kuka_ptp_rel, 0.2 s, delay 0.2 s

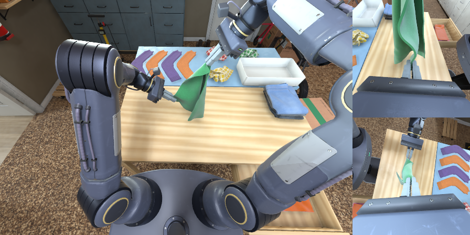R joints -18 20 -6 71 11 84 -96, 491 -105 1212, 5 49 -87, 95 24 19, 3. L joints -33 44 -45 97 66 74 -134, 480 29 1011, -3 -80 -60, -100 7 -4, 3. Torso joints 528. Base. Camera 43 2 1528, 54 2 -84, 3 -100 0

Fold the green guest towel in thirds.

R: PTP_REL {A1 -0.08, A2 0.74, A3 -0.53, A4 -1.02, A5 -0.91, A6 -0.69, A7 1.51}
R: GRIP(0.0)
L: PTP_REL {A1 -2.91, A2 -2.04, A3 -3.25, A4 -2.65, A5 -4.97, A6 -0.68, A7 4.93}
L: GRIP(3.6)
